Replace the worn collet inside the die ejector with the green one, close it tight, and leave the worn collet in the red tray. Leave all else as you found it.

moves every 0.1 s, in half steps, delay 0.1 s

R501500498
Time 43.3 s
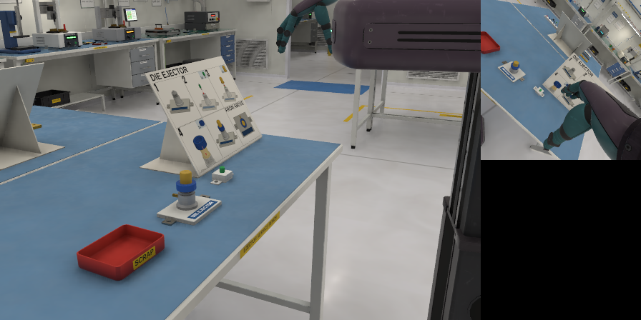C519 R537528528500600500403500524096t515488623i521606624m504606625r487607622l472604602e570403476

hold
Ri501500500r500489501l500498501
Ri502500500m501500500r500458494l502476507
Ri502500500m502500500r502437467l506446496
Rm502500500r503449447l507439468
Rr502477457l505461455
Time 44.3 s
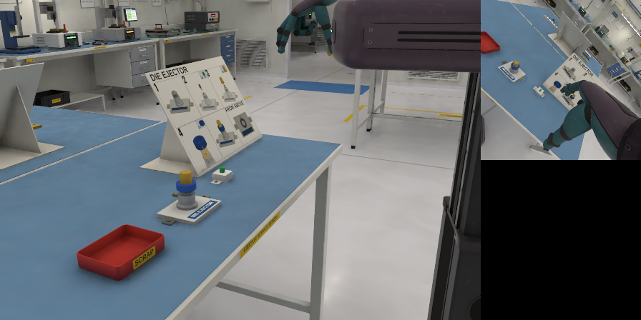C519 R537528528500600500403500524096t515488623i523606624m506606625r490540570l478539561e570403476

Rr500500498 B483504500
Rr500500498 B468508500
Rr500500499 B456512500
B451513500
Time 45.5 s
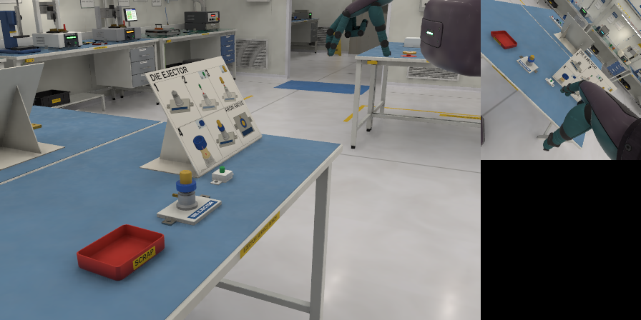C519 R563528514500600500403500524096t515488623i523606624m506606625r490540567l479539560e597403462

hold
hold
hold
hold
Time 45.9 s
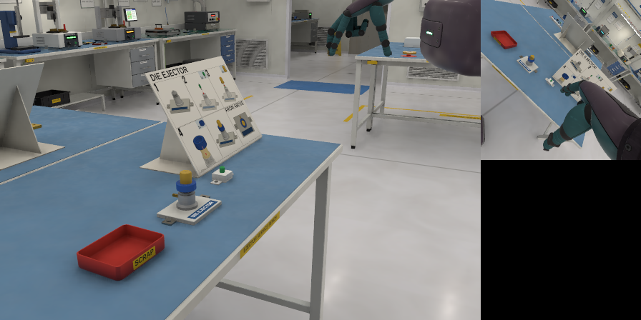C519 R564528514500600500403500524096t515488623i523606624m506606625r490540567l479539560e597403462

hold
R501498498
Re497502495
Re497506491
Re496508486
Re495510484
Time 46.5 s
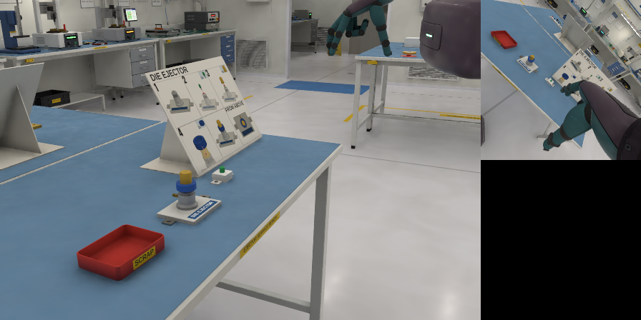C519 R564528514500600500403500524096t515488623i523606624m506606625r490540567l479539560e597404461

Re494512481
Re492514479
Re491516476
Re490518474
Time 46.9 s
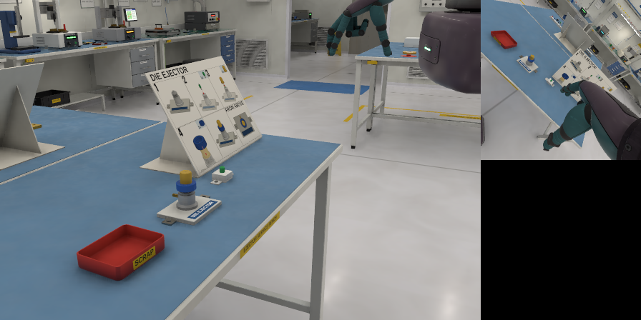C519 R564528514500600500403500524096t515488623i523606624m506606625r490540567l479539560e596406458

Re490520472
Re491524470
Re490526467
R501498498e490530465
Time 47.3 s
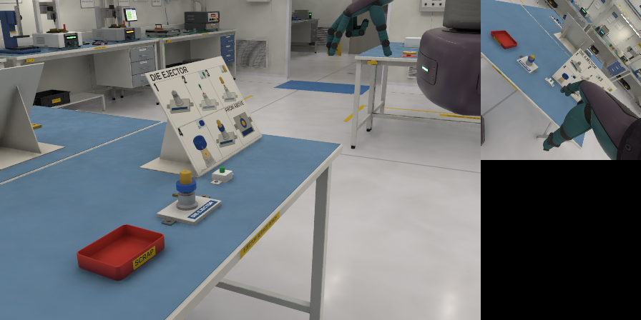C519 R564528514500600500403500524096t515488623i523606624m506606625r490540567l479539560e594410453

Re489532463
Re491536463
Re491538463
Re491540463
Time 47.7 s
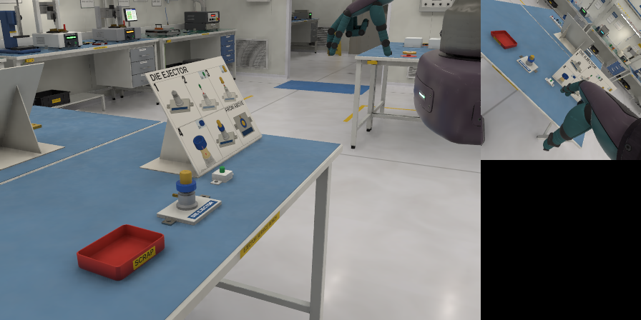C519 R564528514500600500403500524096t515488623i523606624m506606625r490540567l479539560e592416447

Re491542463
Re493542464
Re492542466
Re493542468
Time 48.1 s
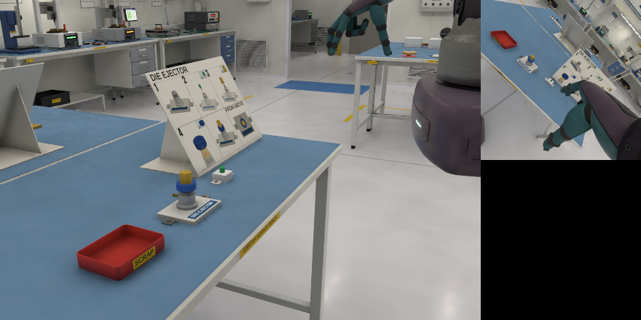C519 R564528514500600500403500524096t515488623i523606624m506606625r490540567l479539560e591422441

Re493544470
Re495546471
Re495546471
Re494546473
